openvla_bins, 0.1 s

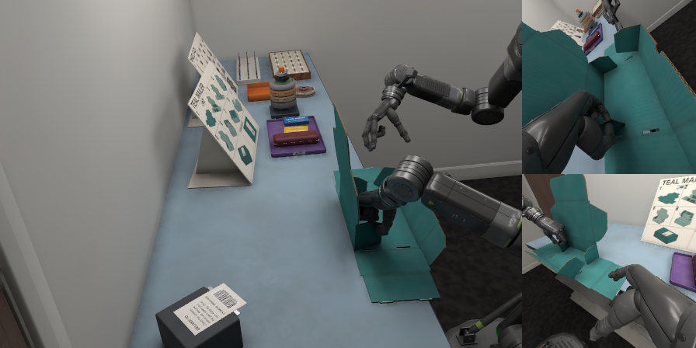R 378 -93 1429, 24 95 -19, -95 20 -23, 96, tips 15 -12 123, 24 105 125, 7 106 126, -10 40 67, -22 39 60. L 263 132 1118, -3 88 46, 32 45 -83, 0, tips 17 -37 105, 19 -51 108, 7 -46 61, -10 -42 56, -22 -42 51. Base. Camera 1617, -8 -87 -48

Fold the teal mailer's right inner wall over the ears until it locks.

132 137 138 121 138 125 255 128 128 128 128 128 128 128 128 128 128 128 128 128 128 128 128 128 128 128 128 128 0 128 128 128 128 128 128 128 128 128 128 128 128 128 128 128 128 128 128
